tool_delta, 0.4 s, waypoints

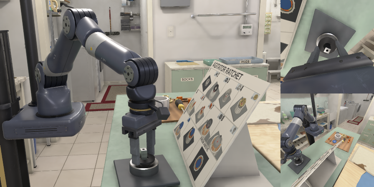R -1 334 694, 0 100 1, -61 1 -80, 55. Base. Camera 1269, -1 23 97, 100 3 0

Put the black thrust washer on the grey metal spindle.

R500500509500500500490 B500500500
